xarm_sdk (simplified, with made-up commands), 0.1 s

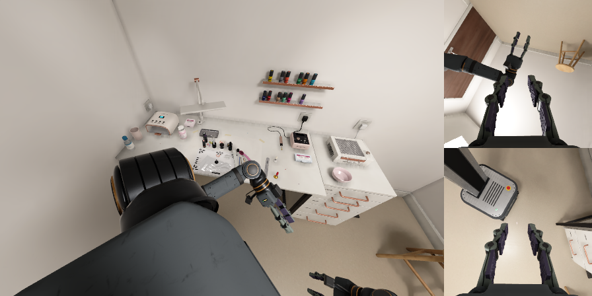R 384 -140 815, -20 37 -91, 88 47 0, 40. L 376 64 1019, 12 -87 -48, 82 36 -44, 40. Camera 96 66 1588, 37 56 -75, 83 -55 0
right.set_servo_cartesian([384.2, -139.9, 815.3, 179.9, -25.0, 118.2])
right.set_gripper_position(322)
left.set_servo_cartesian([375.8, 64.0, 1019.1, -137.3, 49.3, 148.5])
left.set_gripper_position(317)

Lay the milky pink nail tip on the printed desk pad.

right.set_servo_cartesian([383.7, -140.0, 792.2, 179.8, -25.0, 118.2])
left.set_servo_cartesian([375.5, 64.0, 996.1, -137.3, 49.3, 148.5])
